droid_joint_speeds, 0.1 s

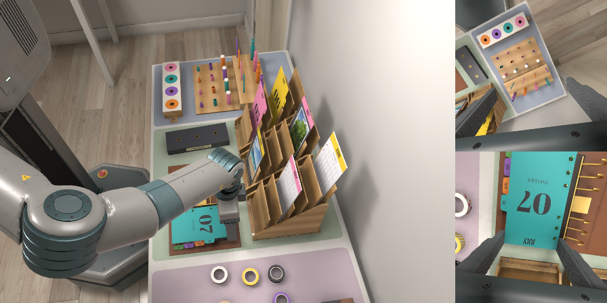R joints 85 26 -118 86 86 -59 45, 640 -163 33, 1 0 -100, -28 96 -1, 94. L joints 115 68 -95 111 -74 104 -135, 503 420 420, 0 0 -100, 0 100 0, 128. Torso joints 779. Camera 745 -536 909, -14 55 -82, 98 18 -5

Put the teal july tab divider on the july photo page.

[0.00, 0.00, 0.00, -0.01, 0.01, 0.00, -0.01, 0.29, 0.00, 0.00, 0.00, -0.01, 0.00, 0.00, 0.00, 0.00, -0.001]
